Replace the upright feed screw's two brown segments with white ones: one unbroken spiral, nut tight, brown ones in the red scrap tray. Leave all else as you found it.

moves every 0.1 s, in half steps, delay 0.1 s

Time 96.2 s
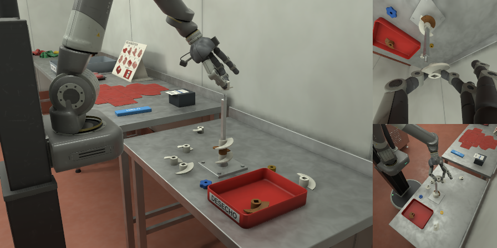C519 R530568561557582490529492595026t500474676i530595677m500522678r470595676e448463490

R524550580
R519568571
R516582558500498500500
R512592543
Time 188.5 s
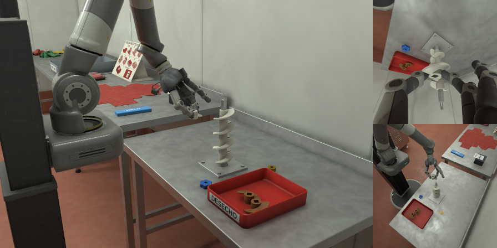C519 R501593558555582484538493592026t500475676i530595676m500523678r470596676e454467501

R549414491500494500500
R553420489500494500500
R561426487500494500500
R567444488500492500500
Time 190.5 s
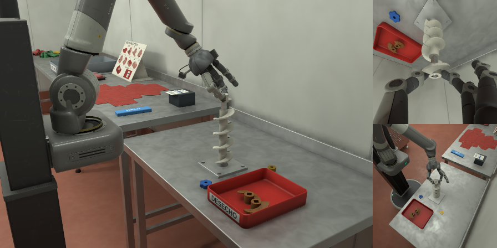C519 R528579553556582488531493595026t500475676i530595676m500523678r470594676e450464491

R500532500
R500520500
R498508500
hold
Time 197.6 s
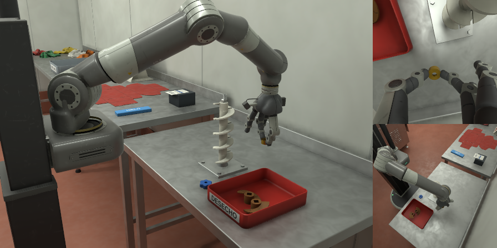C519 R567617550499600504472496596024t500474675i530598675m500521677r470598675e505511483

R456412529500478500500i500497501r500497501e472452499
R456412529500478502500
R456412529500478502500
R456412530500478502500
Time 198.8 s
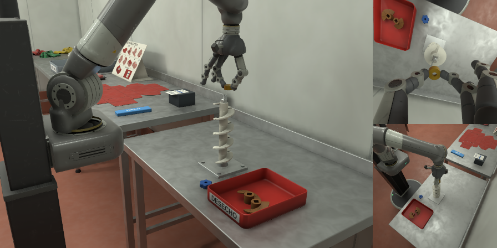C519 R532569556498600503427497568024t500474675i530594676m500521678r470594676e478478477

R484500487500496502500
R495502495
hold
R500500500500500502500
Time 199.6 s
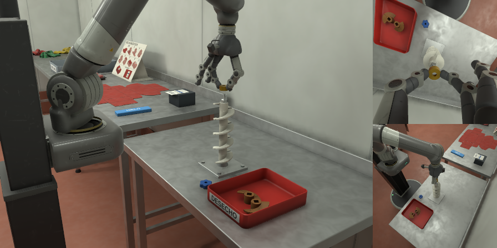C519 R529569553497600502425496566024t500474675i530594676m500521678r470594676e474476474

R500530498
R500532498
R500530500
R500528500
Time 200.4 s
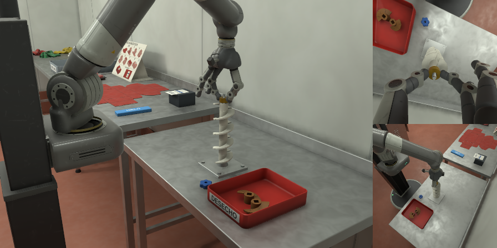C519 R529580553497600503425496566024t500474675i530594676m500521678r470594676e478478474

R500500498
hold
Rt500512496m500483494
Rt500504499m500494498
Rt500499500m500501500
Rt500498500m500502500
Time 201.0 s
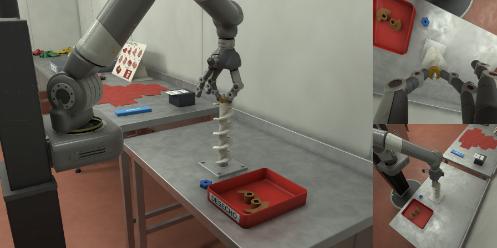C519 R529580553498600503425496566025t500474675i530594676m500522678r470594676e478478474

Rt500497500m500503500
Rt500496500m500503500
Rt500487500i500514493m500513500r500514493
Rt500489500i500520489r500520489
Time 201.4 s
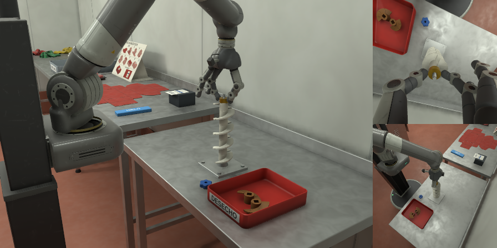C519 R529580553498600503425496566033t500470676i530594676m500526678r470594676e478478474

Ri500522487r500522486
Ri500516489r500516489
Ri500512491r500512491
Rr500508494
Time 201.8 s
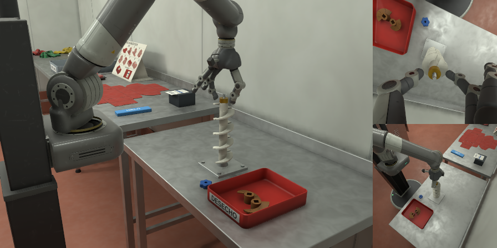C519 R529580553498600503425496566053t500461676i530618662m500537678r470618662e478478474

R500498500i500504496
R500490500i500502498r500502498
R500476500e495496495
R500456500e487492494
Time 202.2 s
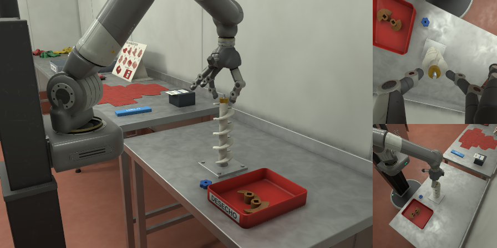C519 R529578553497600503425496566054t500460676i530624658m500537678r470624658e477478474

R500440500r500503497
R496442497500498500500
R496456491500496500500
R490488478500494500500
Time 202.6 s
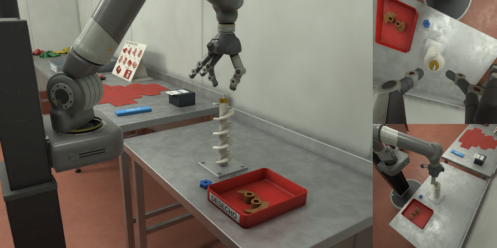C519 R528566552498600503424497565054t500460676i530624657m500537678r470622659e473475473

R484516467500492500500
R478542453498486500500
R474560442498482500500
R472572440500480500500
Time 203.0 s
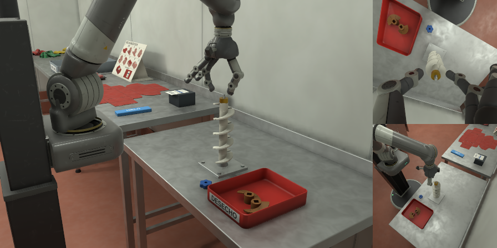C519 R524572544498600502419497558054t500460676i530624657m500537678r470622659e468473469

R474578442500478500500e501506464
R475582447498478500500e510512465
R478586451498480500500
R479590458500480500500
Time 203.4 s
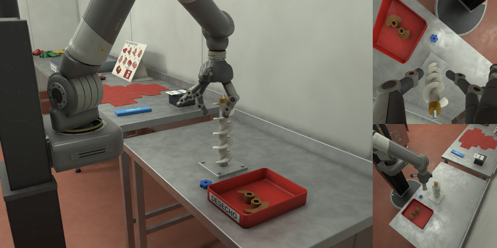C519 R519590531498600501410498544054t500460676i530624657m500537678r470622659e468473461

R481592460500480500500
R485592463498480498500
R484592467498480498500
R484592467500478498500
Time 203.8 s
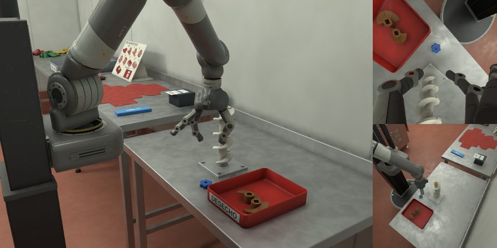C519 R515611522499600500404499529054t500460676i530624657m500537678r470622659e474479457

R484592467500480498500e540536491
R485582471500482498500e540536495
R488568475498484498500
R491546482498490500500
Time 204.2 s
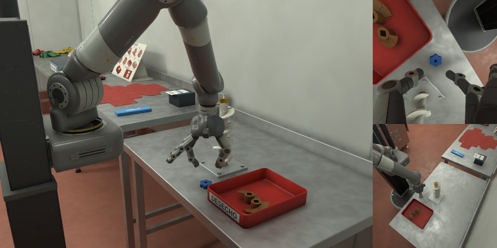C519 R512630515499600500401499514054t500460676i530624657m500537678r470623659e483486455

R496526489500496500500
R499510494
hold
hold
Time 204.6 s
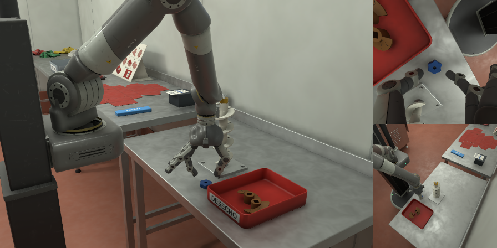C519 R511635513500600500401500511054t500460676i530624657m500537678r470623659e487490456

R500500502
R500502500500498500500
R500510500
R500518500
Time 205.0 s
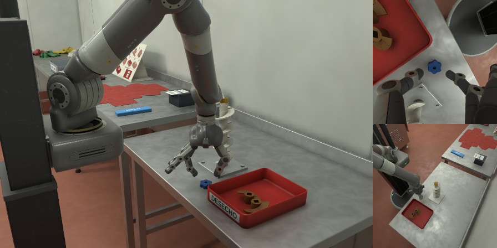C519 R511636513500600500401500510054t500460676i530624657m500537678r470623659e487490456

R500534500500502500500
R500544500
R500536500
R500522500
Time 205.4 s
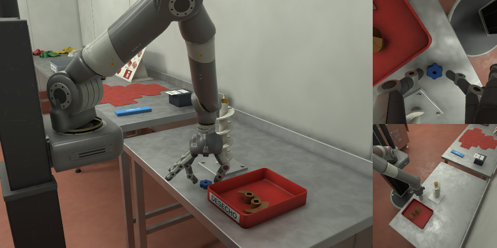C519 R511644513499600500401499511054t500460676i530624657m500537678r470623659e491494458

R500510500
hold
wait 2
Rt500508500m500492500r500502498
Rt500512500m500488500
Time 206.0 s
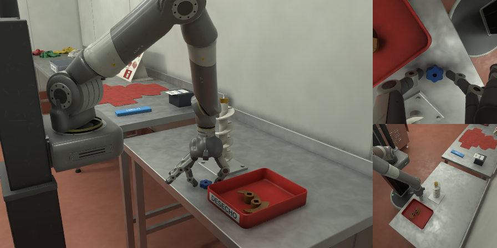C519 R511646513500600500401500511054t500460676i530624657m500537678r470623659e493496459

Rt500512500m500488500
Rt500511500m500490500
Rt500508497i500497502m500485495r500501499
Rt500517493i500493506m500470487r500498502
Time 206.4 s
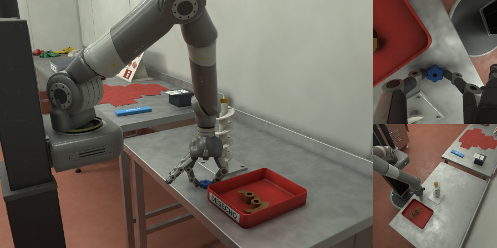C519 R511646513500600500401500511038t500469677i530624657m500530679r470621660e493496459

Rt500525489i500493506m500458479r500494505
Ri500492506m500460481r500492506
R500494500t500528489i500492506m500459481r500491506
R500484500t500528490i500492506r500493505
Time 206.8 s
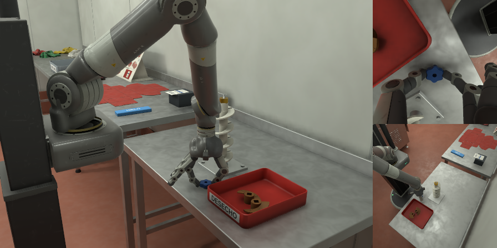C519 R511646513500600500401500511036t500469675i530616664m500528678r470614666e493496459

R500464502i500492505r500492505
R501442504i500492505r500492505e466468484
R504426509500498500500i500492505e459464480
R510416514500496500500i500492505r500495503e454460485
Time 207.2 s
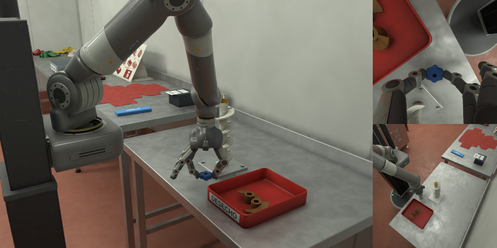C519 R511636514500600500401500511036t500469675i530606670m500528678r470605672e488491457

R514412525500494500500i500492504r500496502e455464492
R516408533500492500500e460468497
R517406538500492502500e465472502
R519406538500492502500i500497501r500497501e471476505
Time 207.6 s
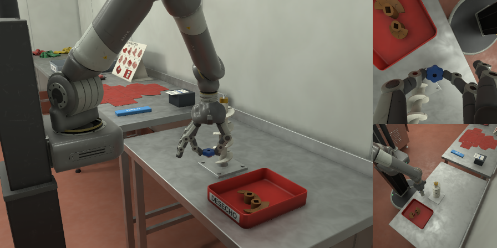C519 R514616520500600500400500506036t500469675i530597675m500528678r470600674e478482455

R519408540500490500500
R519406540500490500500r500497501
R519406540500492502500r500496501
R519406540500492502500
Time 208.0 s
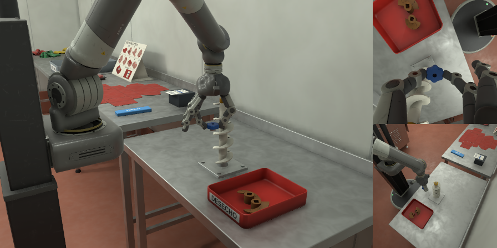C519 R518595529500600500400500499036t500469675i530595676m500528678r470597675e471477457

R519408540500490500500
R519406540500490500500
R520414544500492500500
R523428549500492500500
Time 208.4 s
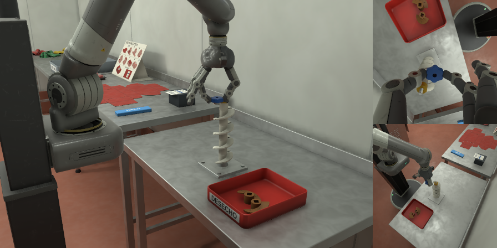C519 R522574538500600500400500491036t500469675i530595676m500528678r470594676e467473461

R527456554500490500500e535516529
R528488556500490500500
R525508549500494500500
R516514535500496500500
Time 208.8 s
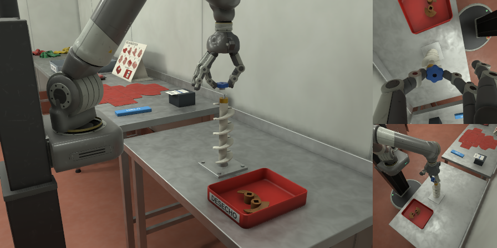C519 R527566549499600499401499484036t500469675i530595676m500528678r470594676e474476468

R507510518
R503504505
hold
hold
R500506498
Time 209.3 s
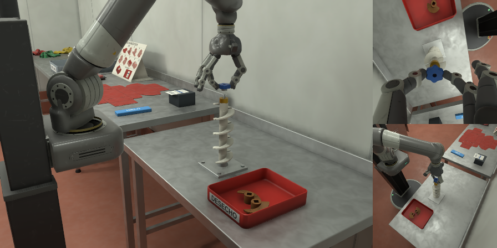C519 R529568553499600499401499483036t500469675i530595676m500528678r470594676e478479472

R500516498
R500522498
R500522500500500502500
R500516500
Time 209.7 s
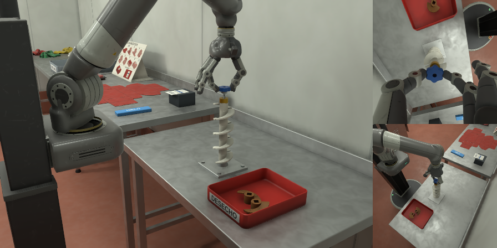C519 R529571553499600500401499483036t500469675i530595676m500528678r470594676e479479471

R500510500
R498506500
hold
hold
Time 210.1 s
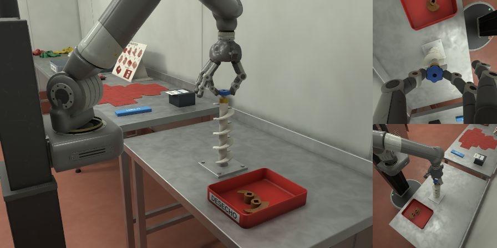C519 R529574553498600499401498483036t500469675i530595676m500528678r470594676e480480472

R500500498500504500500
R500500498500508500500
R500500500500516500500
R500500500500526500500
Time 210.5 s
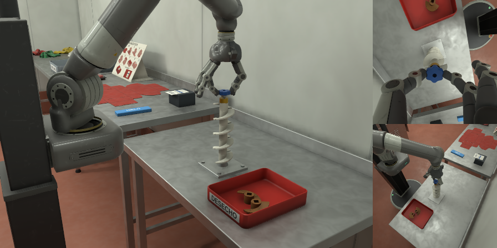C519 R529574553499600499401499486036t500469675i530595676m500528678r470594676e480480472

R498500500500542500500
R498500500500560500500
R498500500500578500500e488490508
R498500500500592500500
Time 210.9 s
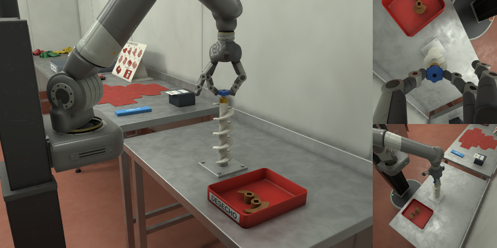C519 R529574553499600500402499518036t500469675i530595676m500528678r470594676e478478473

R500500500500596500500
R500500500500598500500
R498500498500600500500
R498500498500602500500e479486514
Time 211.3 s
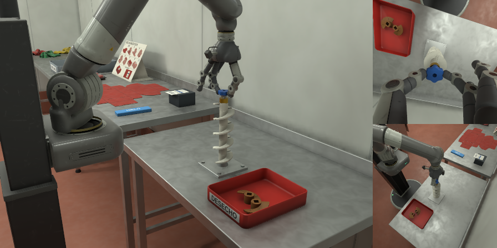C519 R529574553499600500440499580036t500469675i530595676m500528678r470594676e474475477

R498500498500602500500
R498500498500598500500
R498500500500598500500
R498500500500598500500
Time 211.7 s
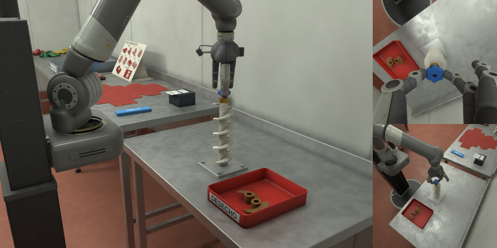C519 R529574553500600501513499599036t500469675i530595676m500528678r470594676e469472481

R498500498500598500500e485492514
R498500498500598500500
R498500500500598500500
R498500500500598500500
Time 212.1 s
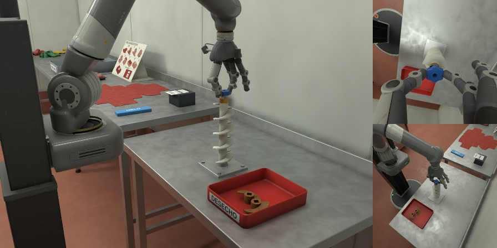C519 R529574553501600501578499562036t500469675i530595676m500528678r470594676e466470485

R498500500500598500500
R498500500500598500500
R498500500498598500500e494498513
R498500500498598500500
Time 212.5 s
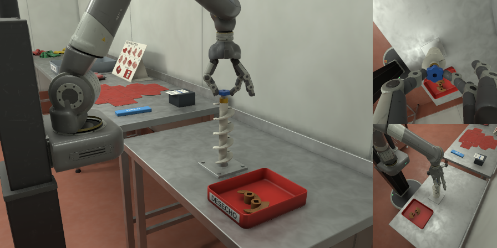C519 R529574553501600500600499491036t500469675i530595676m500528678r470594676e462469489

R498500498500598500500
R498500500500598500500
R498500500500598500500
R498500500500598500500
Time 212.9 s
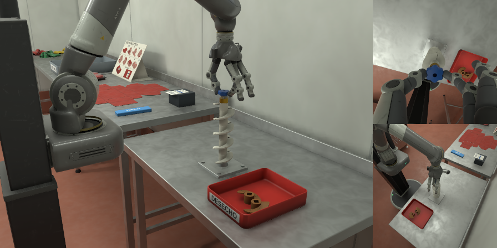C519 R529574553501600499565499424036t500469675i530595676m500528678r470594676e461469492

R498500500500598500500
R498500500500598500500e497500508
R498500500500598500500
R498500500500596500500
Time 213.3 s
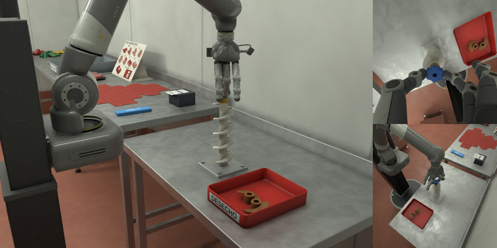C519 R529574553500600499494499400036t500469675i530595676m500528678r470594676e459468495

R498500500500594500500
R498500500500564500500
R498500500500524500500
hold
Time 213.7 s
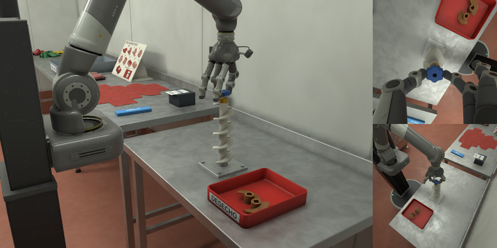C519 R529574553499600499435499424036t500469675i530595676m500528678r470594676e457468497

hold
R498500500498494500500t500517495m500474491
R498500500498490500500t500503499m500495499
R498500500500482500500t500499500m500501500
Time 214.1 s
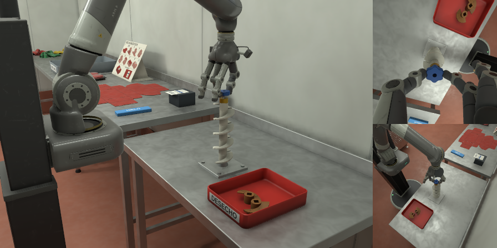C519 R529574553499600499435499424036t500469675i530595676m500528678r470594676e457468497

R498500500500472502500t500498500m500502500
R498502500500456502500t500497500m500503500
R500502500500440500500t500495500i500505497m500507500r500506498
R500500500500422500500t500494500i500516491r500518491e509502485
